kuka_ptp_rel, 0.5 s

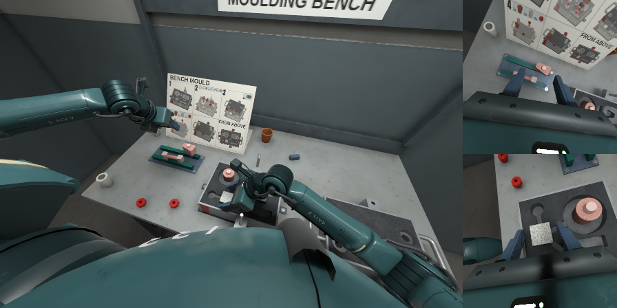R joints 38 14 -68 102 -126 65 -20, 344 125 86, -1 64 -77, 100 1 0, 64. L joints 74 85 -81 123 -123 62 55, 462 382 222, 57 8 -82, 15 -99 1, 56. Torso joints 436. Base. Camera 104 26 582, 63 22 -74, 33 -95 0

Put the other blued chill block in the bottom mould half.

R: PTP_REL {A1 0.13, A2 4.61, A3 7.02, A4 0.65, A5 -2.82, A6 0.45, A7 7.37}
L: PTP_REL {A1 0.09, A2 0.01, A3 0.06, A4 0.01, A5 0.13, A6 0.10, A7 -0.08}
SET_torso({t1 -0.8})
